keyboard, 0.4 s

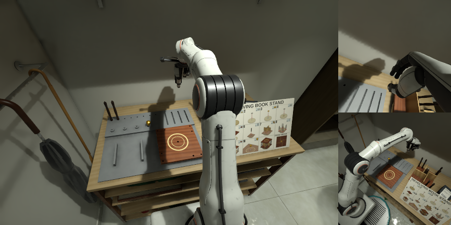R 62 487 820, 1 100 0, 2 0 100, 28, tips 21 42 176, 34 91 178, 9 91 178, -14 57 94, -30 55 84. Base. Camera 1568, 0 67 74, 100 0 0

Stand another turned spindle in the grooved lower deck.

> a94 f10 s21 q3
